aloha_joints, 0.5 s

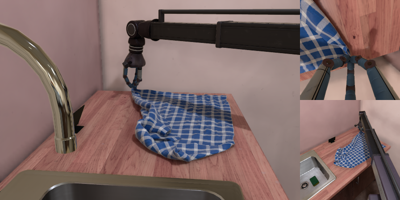R joints 85 271 271 -1 -81 9, 129 -1018 47, 0 -16 -99, -7 -99 16, 1, tips 0 -9 147, 5 6 147, -6 6 147. Torso joints 720. Camera 896 -37 369, -63 -71 -30, -75 66 -1
[1.491, 0.271, 0.271, -0.010, -1.414, 0.152, 0.01, 0.000, -0.009, 0.147, 0.005, 0.006, 0.147, -0.006, 0.006, 0.147, 0.720]

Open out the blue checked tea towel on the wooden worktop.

[1.491, 0.271, 0.271, -0.010, -1.414, 0.152, 0.00, 0.000, 0.000, 0.143, -0.005, -0.003, 0.140, 0.004, -0.002, 0.141, 0.696]
